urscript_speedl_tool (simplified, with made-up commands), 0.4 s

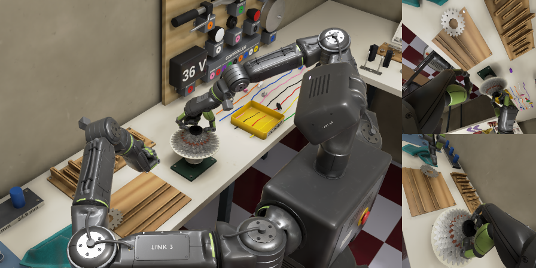R 35 927 1147, 0 100 -1, -100 0 7, 28, tips 16 17 107, 16 77 107, 6 44 74, -10 40 66, -22 40 59. L -76 842 974, 64 20 74, 4 -97 23, 0, tips 33 -78 94, 29 -110 121, 5 -40 64, -10 -38 59, -22 -38 55. Base. Camera 1067, 3 63 77, 100 -5 0

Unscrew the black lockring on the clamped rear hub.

right: speedl(in_tool([-0.003, -0.002, 0.000, -0.01, 0.01, 1.65]), a=5)
right: rq_move(179)
right: set_thumb([0.000, 0.000, 0.000])
right: set_index([0.000, 0.000, 0.000])
right: set_middle([0.000, 0.000, 0.000])
right: set_ring([0.000, 0.000, 0.000])
right: set_little([0.000, 0.000, 0.000])
left: speedl(in_tool([0.000, 0.000, 0.001, 0.00, 0.00, 0.00]), a=5)
left: rq_move(255)
left: set_thumb([0.000, 0.000, 0.000])
left: set_index([0.000, 0.000, 0.000])
left: set_middle([0.000, 0.000, 0.000])
left: set_ring([0.000, 0.000, 0.000])
left: set_little([0.000, 0.000, 0.000])
set_base([0.000, 0.000, 0.000])
